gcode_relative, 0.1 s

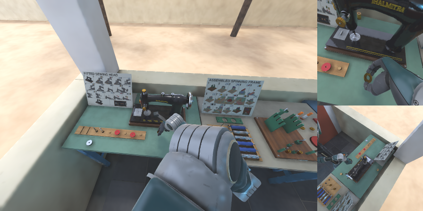R 272 -357 107, 22 46 -86, 28 -87 -39, 25, tips 16 27 124, 24 68 125, 7 67 125, -10 41 58, -22 41 52. Base. Head -57 50. Camera 92 -69 796, 35 -53 -77, -84 -55 0

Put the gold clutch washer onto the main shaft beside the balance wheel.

G91 G1 X-17.9 Y-15.1 Z5.7 A4.1 B-1.9 C-2.6 S10.6
